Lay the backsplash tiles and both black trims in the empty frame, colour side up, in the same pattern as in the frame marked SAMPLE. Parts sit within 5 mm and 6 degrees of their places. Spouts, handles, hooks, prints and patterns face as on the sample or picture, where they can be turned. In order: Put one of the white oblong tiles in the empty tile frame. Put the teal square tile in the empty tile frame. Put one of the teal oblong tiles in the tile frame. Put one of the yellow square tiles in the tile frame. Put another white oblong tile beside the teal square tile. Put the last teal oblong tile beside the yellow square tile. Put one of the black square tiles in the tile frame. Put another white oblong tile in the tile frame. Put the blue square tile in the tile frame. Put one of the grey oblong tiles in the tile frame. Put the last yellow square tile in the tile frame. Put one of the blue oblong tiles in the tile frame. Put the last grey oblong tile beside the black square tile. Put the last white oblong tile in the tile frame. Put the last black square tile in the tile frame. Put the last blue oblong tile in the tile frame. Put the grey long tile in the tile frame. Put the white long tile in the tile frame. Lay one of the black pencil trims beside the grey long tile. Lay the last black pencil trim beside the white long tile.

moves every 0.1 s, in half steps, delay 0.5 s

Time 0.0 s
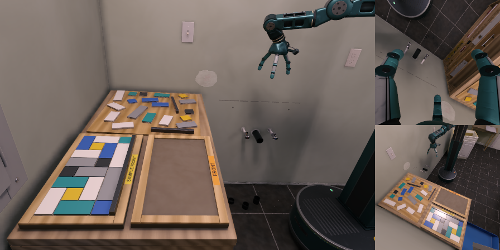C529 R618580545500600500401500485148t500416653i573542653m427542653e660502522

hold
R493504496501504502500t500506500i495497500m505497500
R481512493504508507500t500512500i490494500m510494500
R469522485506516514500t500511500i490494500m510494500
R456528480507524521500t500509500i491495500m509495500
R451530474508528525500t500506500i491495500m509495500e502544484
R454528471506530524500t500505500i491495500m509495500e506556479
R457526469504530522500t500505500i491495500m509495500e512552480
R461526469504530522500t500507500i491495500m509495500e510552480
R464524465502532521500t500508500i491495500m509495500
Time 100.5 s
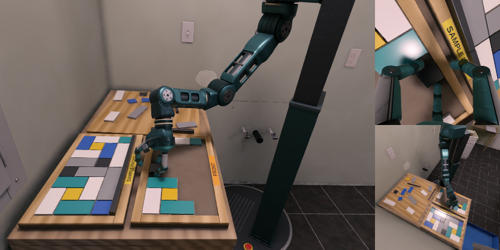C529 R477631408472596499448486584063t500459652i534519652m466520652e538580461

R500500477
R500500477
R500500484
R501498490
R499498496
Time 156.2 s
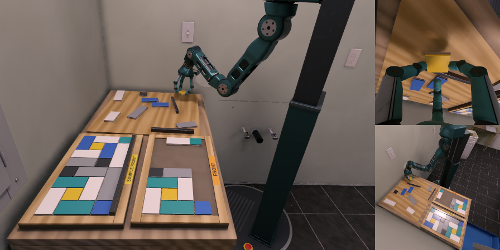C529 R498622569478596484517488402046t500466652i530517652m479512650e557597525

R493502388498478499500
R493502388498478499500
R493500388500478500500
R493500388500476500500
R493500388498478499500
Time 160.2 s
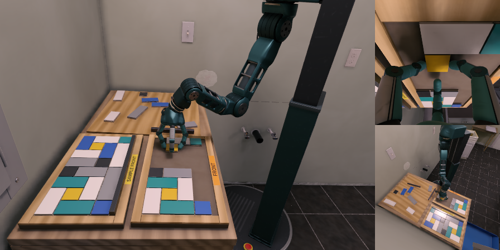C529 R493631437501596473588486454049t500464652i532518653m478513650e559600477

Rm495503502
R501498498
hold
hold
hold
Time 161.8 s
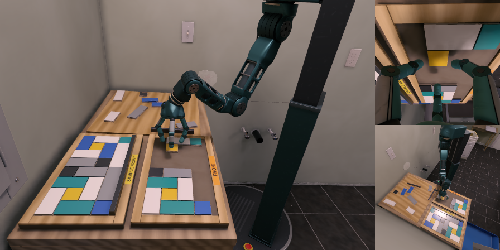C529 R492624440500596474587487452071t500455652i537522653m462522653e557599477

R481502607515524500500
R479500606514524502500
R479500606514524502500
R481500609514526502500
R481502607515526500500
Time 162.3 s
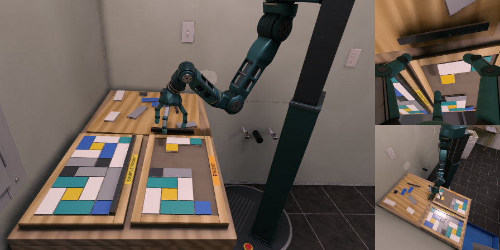C529 R487621465495599484575493434122t500431653i559534653m440534653e554599483

R479500606515526500500
R479500606514524502500
R479500606514524502500
R481500607512524501500
R479498606514526502500
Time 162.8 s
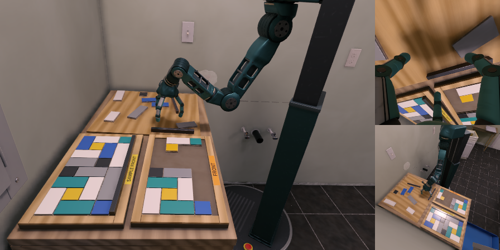C529 R481621493492600497559502419125t500429653i561535652m439535652e552599490

R481500609514526502500
R479502606515524500500
R479504606515524500500
R479508606514524502500
R480514602512524501500
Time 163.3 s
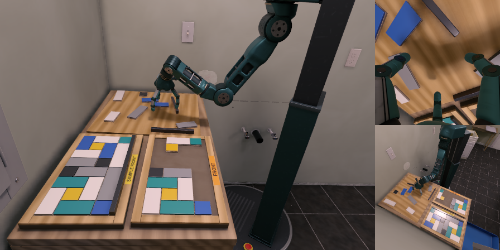C529 R476621521492599509540512409125t500429653i561535652m439535652e547596497

R486520581510520501500
R489522557508514502500
R494516529
hold
R501500498502500501500
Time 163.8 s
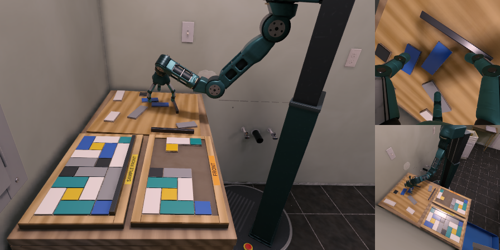C529 R470622549495597522519523405125t500429653i561535652m439535652e539591506

R501500498
hold
R502502501
R504514501
R504526499
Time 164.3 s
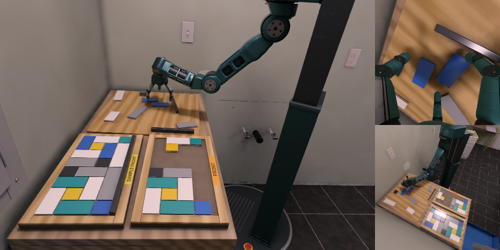C529 R468626559497596527511527404125t500429653i561535652m439535652e535587511

R504530499
R502526499
R500520500
R500514500t500505500i497498500m503498500
Rt500511500i492495500m508495500
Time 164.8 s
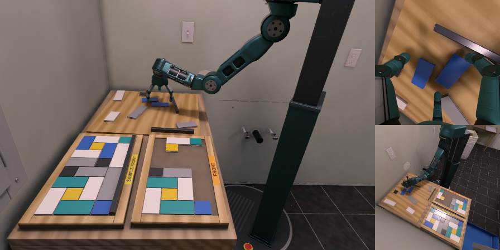C529 R468628559497596527511527404125t500429653i561535652m439535652e535587511

R501502496t500513500i489494500m511494500
Rt500501500i496498501m503498501
R499502496t500500501i494497501m506497501
Rt500501500i492495501m508495501
Rt500506500i490494501m510494501
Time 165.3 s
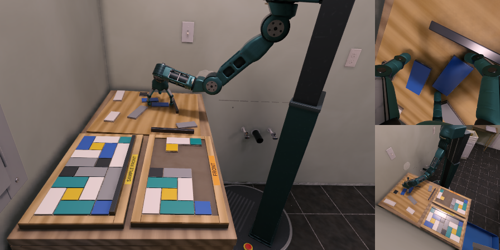C529 R469633559497596527511527404122t500432653i560535652m440535652e536588511

hold
hold
R500502500
R500496500
R500488500
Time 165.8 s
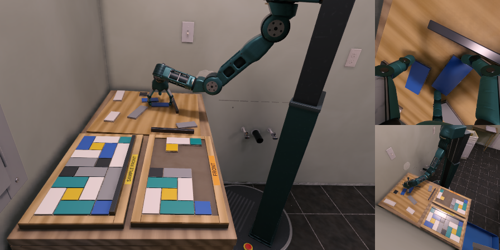C529 R469633558497596527511527404108t500440653i555532652m445532653e536588510

R500476500m510494500
R499466496
R501458475500492500500
R502456449500482500500
R502464418501470498500
R503472397501462498500
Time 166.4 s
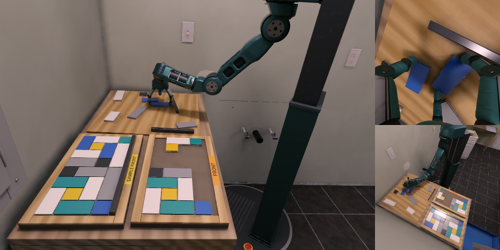C529 R469632558497596527511527404105t500444653i555531653m445532653e536588510

R505484385500458500500
R505492385500458500500
R502498387498458499500
R502498388498460499500
R502500387498460499500
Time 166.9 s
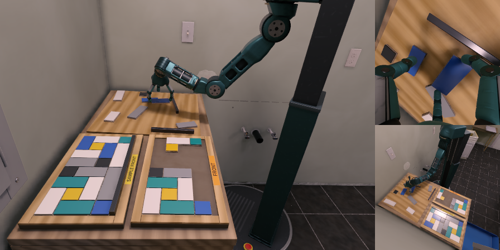C529 R469622546493596527526528407105t500444653i555532653m446531653e539591506

R503500385500458500500
R504500387500458500500
R504500387498458499500
R502500387498458499500
R502500387498458499500
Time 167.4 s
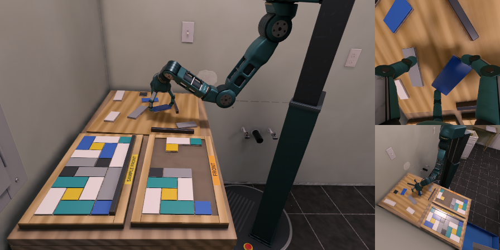C529 R470621520485596523554528421105t500444653i555532653m446531653e548598495

R502500387498458499500
R502500387498458499500
R502500387498460499500
R504500387498460499500
R502506388498458499500
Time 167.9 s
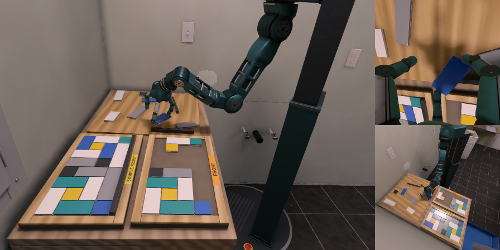C529 R471621487477596516582528449105t500444653i555532653m446531653e555600487

R502512393498460499500
R502518411498466499500
R501518434498476501500
R501512465498488501500
R501504490500496500500
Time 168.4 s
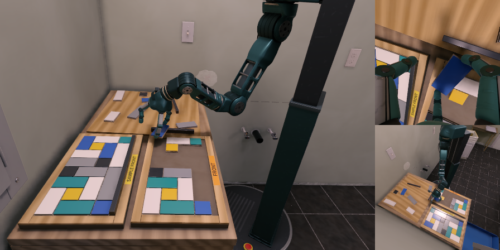C529 R472621458473596506594527482105t500444653i555532653m446531653e556599480

hold
hold
hold
hold
R501504502498500499500
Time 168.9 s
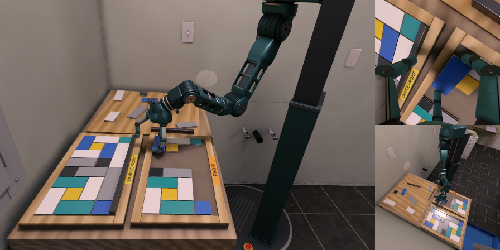C529 R473625440473596499596527503105t500444653i555532653m446531653e557598475

R499510502
R499514502498498499500
R500514500
R502510501
R504504499
R504504501
R502506501
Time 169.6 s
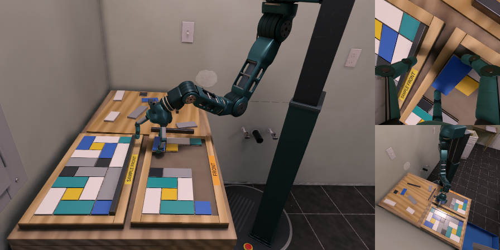C529 R473626441473596499596527503105t500444653i555532653m446531653e557599476

R500508500
R498508499
Rt500497500i494496500m506497500
Rt500492500i499500500m500500501
Rt500489500i504502500m496502500
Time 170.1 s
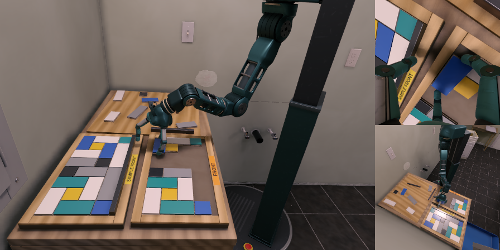C529 R473628441473596498596527503105t500444653i555532653m446531653e558599477

Ri504502500m496502500
Ri504502499m496502499
Ri502501500m498501500
hold
hold
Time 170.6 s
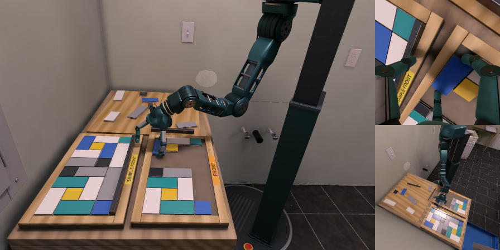C529 R473630441473596498596527503108t500441653i555532653m445532653e558599477

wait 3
R498494501512502501500
R496488501521502500500
R498490508518502501500
R499498518508500500500
R501502525
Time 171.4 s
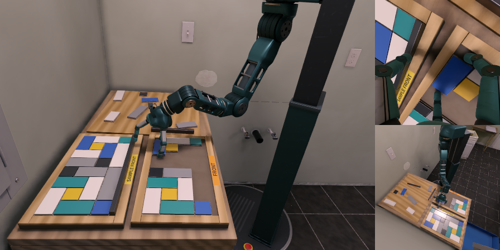C529 R473630441473596498596527503120t500432653i560534653m440534653e558599477

R499500527m501499500
R500500521
R500500515
Rm501499500
R499500502
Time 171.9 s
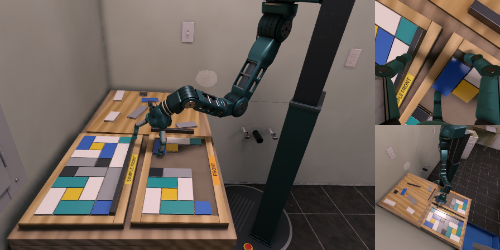C529 R472628443473596509596527506121t500432653i560534653m440535653e557598474

hold
Rm502499500
R500498500
R499492498
R499482496
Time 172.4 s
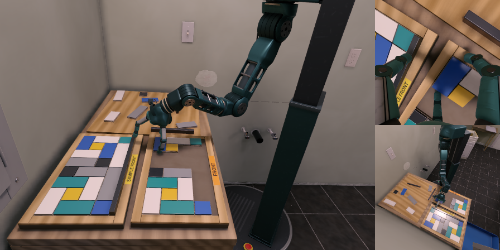C529 R472628447473596509596527506120t500432653i560534653m440534653e558599477

R500468494
R505462497498500499500t500497500i502501500m497502500
R520470518495504495500
R538486542489506489500
R555494565484510483500
R566498578481512480500
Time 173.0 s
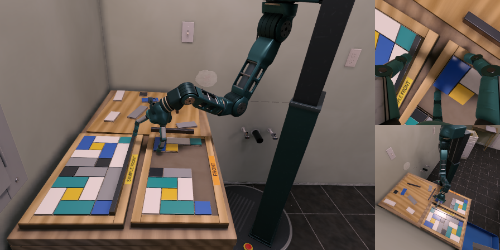C529 R472627447473596509596527505119t500432653i560534653m442534652e557599476

R571498582479512478500
R573500582479512478500
R573500582479512478500
R573504582479512478500
R571510582479512478500
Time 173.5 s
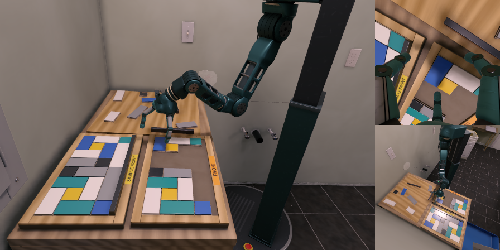C529 R481621455481598501598519498124t500430653i561535653m439535653e558600480

R568516579481512478500
R555522563486510484500
R538524544491506487500
R519518522496502493500
R506506508
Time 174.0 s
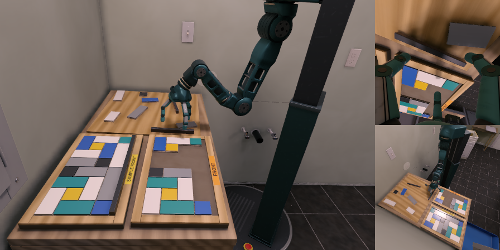C529 R500621476499599483599499486125t500430653i561535653m439535653e567605492

hold
hold
R498516499
R498530499500502500500
R500534500
